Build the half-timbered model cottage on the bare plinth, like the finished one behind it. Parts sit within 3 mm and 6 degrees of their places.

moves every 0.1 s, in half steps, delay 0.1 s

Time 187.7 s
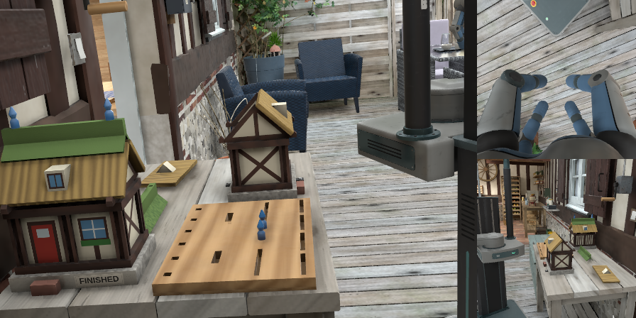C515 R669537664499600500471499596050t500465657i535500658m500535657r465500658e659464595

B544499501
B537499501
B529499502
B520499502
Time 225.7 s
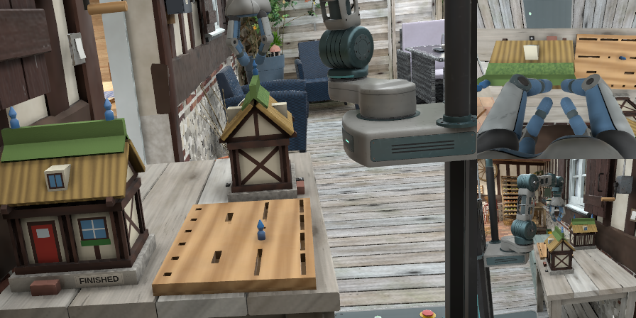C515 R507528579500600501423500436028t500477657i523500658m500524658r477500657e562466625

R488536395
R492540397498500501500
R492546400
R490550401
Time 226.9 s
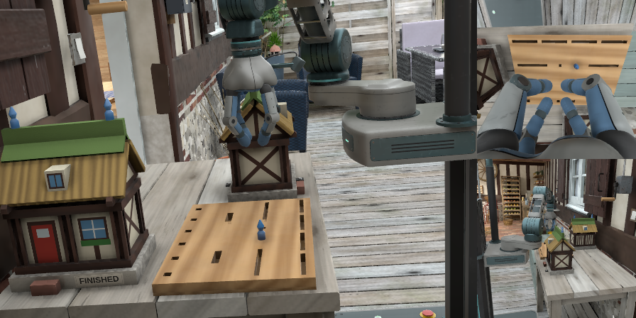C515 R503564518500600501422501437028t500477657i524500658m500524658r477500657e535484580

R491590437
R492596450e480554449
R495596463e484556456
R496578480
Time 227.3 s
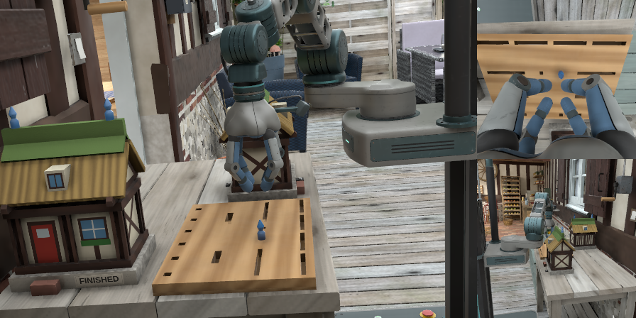C515 R502584506500600501422501437029t500476657i524500658m500524658r477500657e531495567

R496554493
R497528500
hold
hold
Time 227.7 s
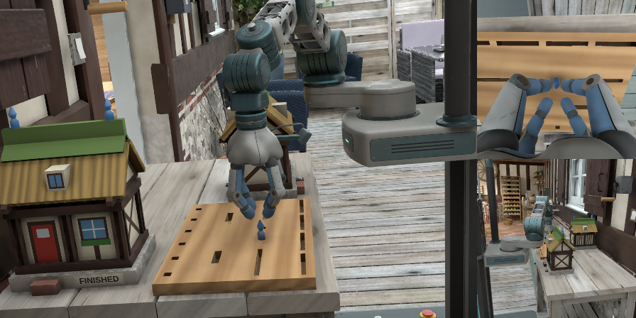C515 R501592505500600500422500437029t500476657i524500658m500524658r477500657e530498565

hold
hold
R498510501500502500500
R498522501
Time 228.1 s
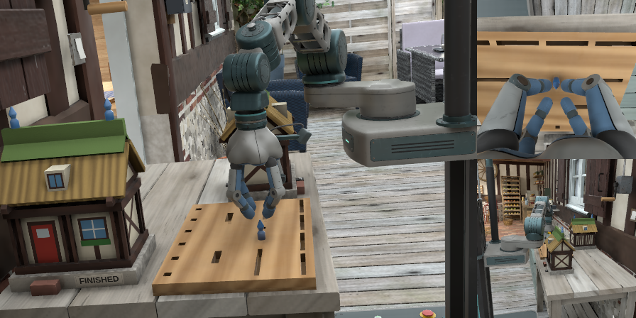C515 R501592505500600500422500438029t500476657i524500658m500524658r477500657e530499565

R498534501500502500500
R498538501
R498534501
R501526502
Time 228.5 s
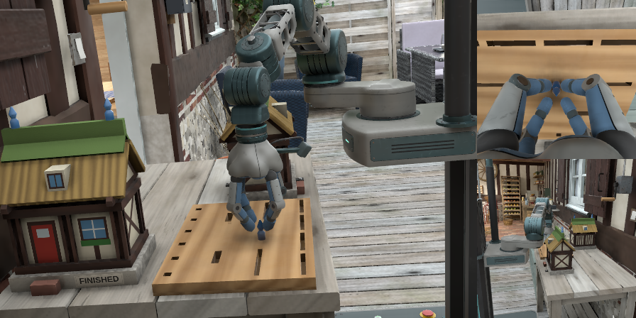C515 R501599505500600500421500439029t500476657i524500658m500524658r477500657e529501564

R500514500
R500504500
hold
Rt500505500i495500500m500495500r505500500
hold
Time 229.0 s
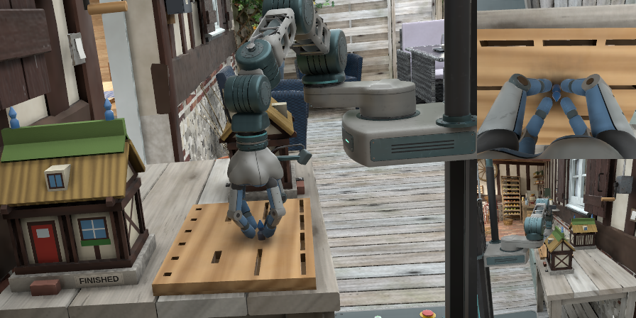C515 R501602505500600500421500438027t500477657i523500658m500523658r477500657e529503563

Rt500505500i495500500m500495500
Rt500505500i494500500m500495500r505500500
Rt500505500i495500500m500495500r505500500
Rt500505500i495500500m500495500r505500500
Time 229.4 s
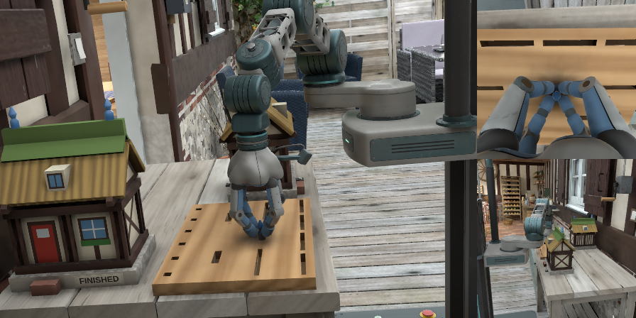C515 R501602505500600500421500438014t500484658i516500658m500517658r483500657e529503563

Rt500505500i494500500m500495500r505500500
Rt500505500i494500500m500495500r505500500
Rt500501499i498500499m500499499r501500499
Rt500504497i493500496m500493496r506500496
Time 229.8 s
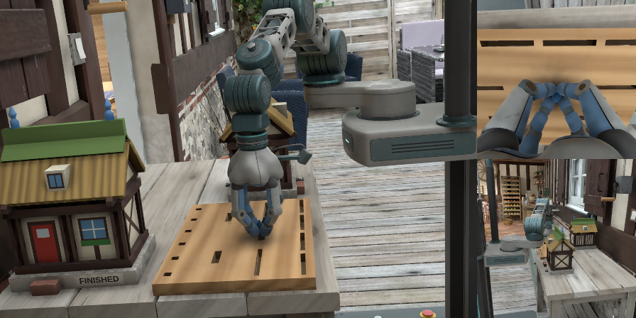C515 R501601505500600500421500438008t500487658i513500659m500514658r486500658e529503563

Rt500508495i487500492m500488493r512500493
Rt500510494i484500490m500484491r515500491
R500498500i485500491m500485492
R500484500t500509495r514500492
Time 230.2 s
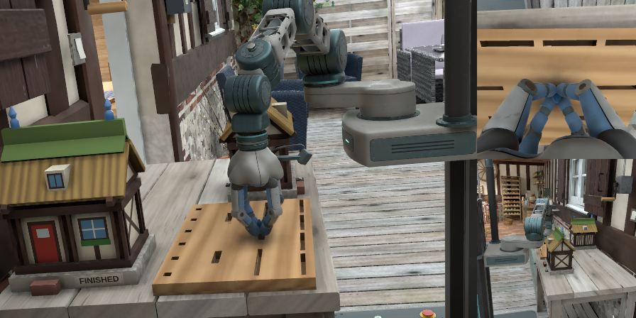C515 R501601505500600500421500438005t500488656i512500657m500512657r488500656e529503563

R500470500
R501462502
R500464500
R500478500
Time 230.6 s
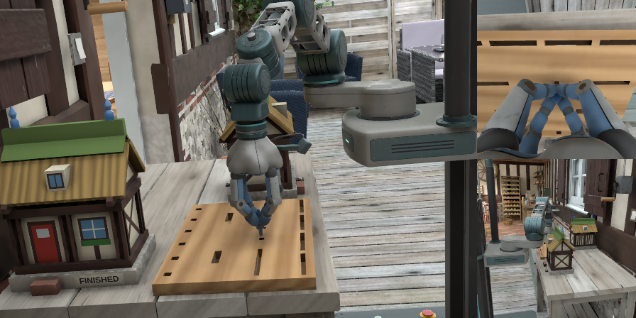C515 R501594505500600500421500438005t500488656i512500657m500512657r488500656e529499565

hold
hold
R501482504
R500462513e509482524
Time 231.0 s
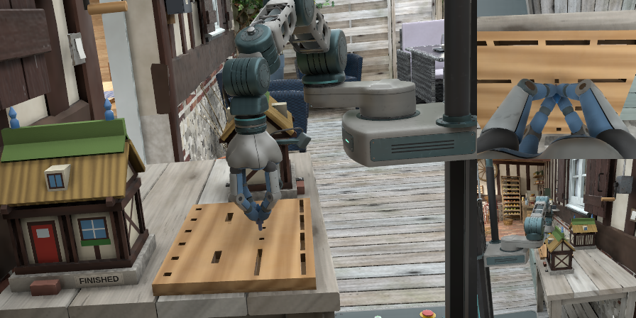C515 R501592506500600500421500438005t500488656i512500657m500512657r488500656e530498565

R503440534e516466544
R505426559e523454562
R506420573500498500500
R507424580
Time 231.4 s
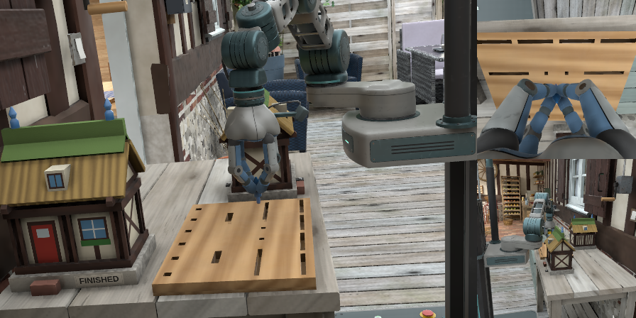C515 R502578517499600499421499438005t500488656i512500657m500512657r488500656e534489577

R508428582500498500500
R508426582
R507426583
R506426581500500500500
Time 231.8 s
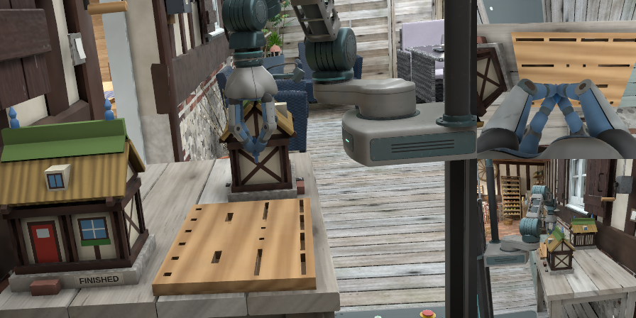C515 R503562534498600498422498438005t500488656i512500657m500512657r488500656e541478594

R507426580500498500500
R507426583
R507426583
R506426581
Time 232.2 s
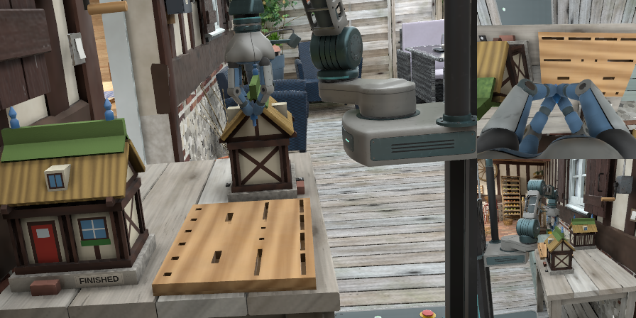C515 R504548549498600498423497437005t500488656i512500657m500512657r488500656e548472606

R507426580500498500500
R507426580
R506428581
R504436580500500500500
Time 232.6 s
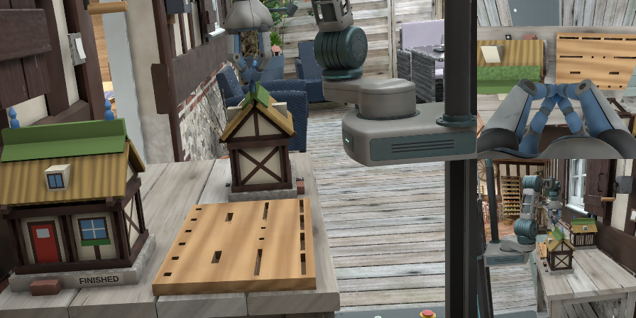C515 R506530569497600497423496436005t500488656i512500657m500512657r488500656e559466622

R504458564
R504482549
R501510526
R499524508
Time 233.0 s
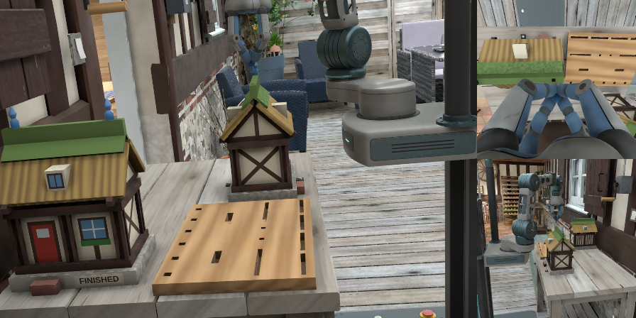C515 R507525579497600496423496436005t500488656i512500657m500512657r488500656e563465627

R498520501
hold
hold
hold
R500510500501498502500
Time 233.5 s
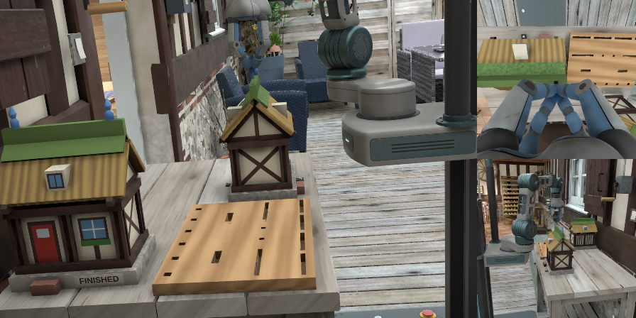C515 R506528580497600497423496436005t500488656i512500657m500512657r488500656e564465628

R500520500
R500524500500500500500
R500522500t500508496i485499491r513499493
R498522501e502506496
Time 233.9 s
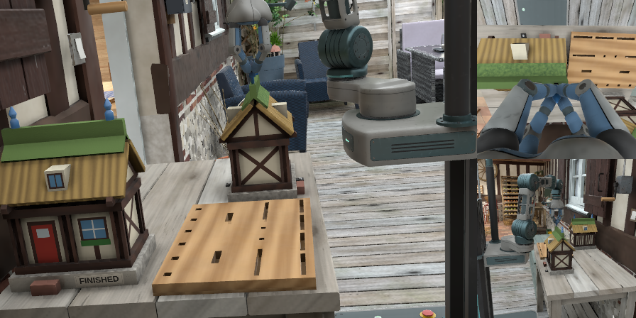C515 R506531580497600497424496436005t500488656i512500657m500512657r488500656e564465627

R500518500e503508495
R500510500
hold
hold
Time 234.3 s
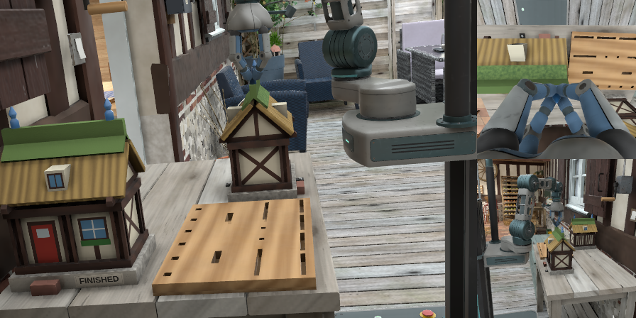C515 R506535580497600497424496436005t500488656i512500657m500512657r488500656e564466627

hold
Rt500504498i492500496m500493496r507500497
Rt500499500i499500500m500499500r501500500
Rt500498500i502500500m500502500r498500500
Rt500496500i504500500m500504500r496500500
Rt500492500i509500500m500509500r491500500
Rt500491501i510500500m500509500r491500500
Rt500494500i507500500m500506500r494500500
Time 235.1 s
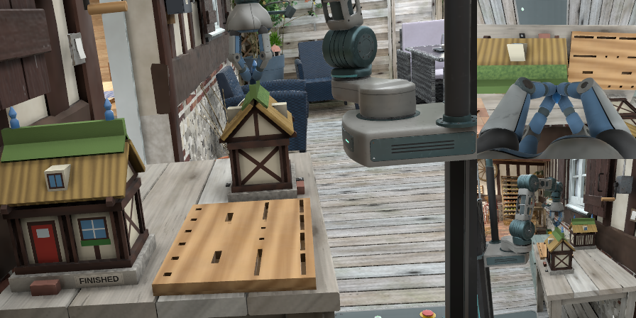C515 R506535580497600497424496436018t500482657i518500657m500518657r482500657e564466627

Rt500498500i503500500
R500492500
R500476500
R502464499
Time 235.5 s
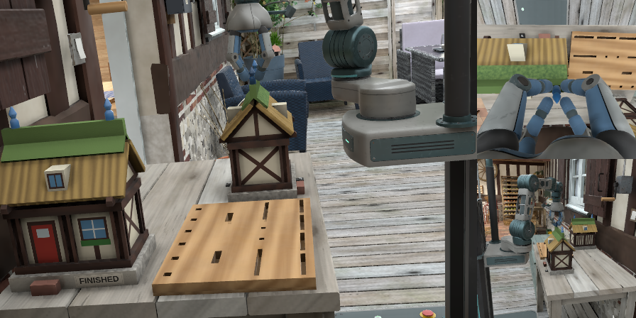C515 R506534580497600497424496436026t500478657i523500657m500522657r478500657e564466627

R507462499500500506500
R516460500499500514500t500487500i512500500m500513500r487500500
R528456502500500521500t500478500i522500500m500522500r478500500
R534456506499500527500
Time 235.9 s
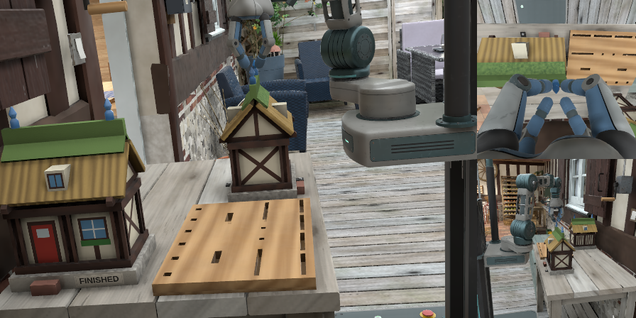C515 R508527580492600496424492436029t500476657i524500657m500524657r476500657e567465629

R531466506501500526500t500488500r487500500
R524476506501500520500e501498517
R513488503e494500508
hold
